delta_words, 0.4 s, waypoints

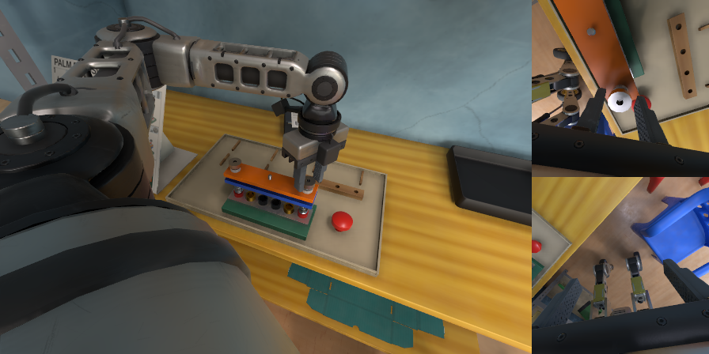R 337 178 58, 0 100 0, 60 0 -80, 110. L 88 355 351, 1 100 0, 85 -1 53, 39. Base. Head 53 45. Camera 510, 0 70 71, 100 0 0

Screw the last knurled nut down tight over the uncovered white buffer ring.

R right 0 L right 0 cw 18 close 21 B500500500
